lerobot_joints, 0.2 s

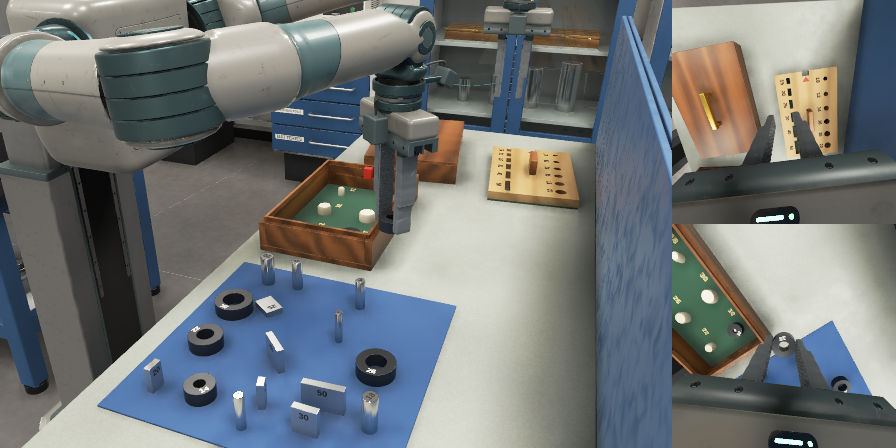R joints 100 31 -93 101 -82 91 23, 601 -130 99, 0 -1 -100, 73 -68 0, 39. L joints 108 44 -100 70 -79 96 -60, 706 402 166, 0 0 -100, 100 8 0, 32. Torso joints 635. Base. Camera 788 -891 484, -30 84 -45, 94 34 0
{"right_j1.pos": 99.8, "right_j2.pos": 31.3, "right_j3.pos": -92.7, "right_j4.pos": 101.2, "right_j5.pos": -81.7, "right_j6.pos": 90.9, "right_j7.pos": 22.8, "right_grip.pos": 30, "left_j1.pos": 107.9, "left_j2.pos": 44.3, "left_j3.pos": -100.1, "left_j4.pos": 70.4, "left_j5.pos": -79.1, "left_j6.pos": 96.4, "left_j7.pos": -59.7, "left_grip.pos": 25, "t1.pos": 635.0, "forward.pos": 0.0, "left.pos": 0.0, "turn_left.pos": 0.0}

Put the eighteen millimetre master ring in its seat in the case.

{"right_j1.pos": 100.1, "right_j2.pos": 24.5, "right_j3.pos": -91.7, "right_j4.pos": 101.8, "right_j5.pos": -80.5, "right_j6.pos": 90.5, "right_j7.pos": 31.1, "right_grip.pos": 22, "left_j1.pos": 107.9, "left_j2.pos": 44.4, "left_j3.pos": -100.1, "left_j4.pos": 70.4, "left_j5.pos": -79.1, "left_j6.pos": 96.4, "left_j7.pos": -59.7, "left_grip.pos": 25, "t1.pos": 635.1, "forward.pos": 0.0, "left.pos": -0.1, "turn_left.pos": 0.0}
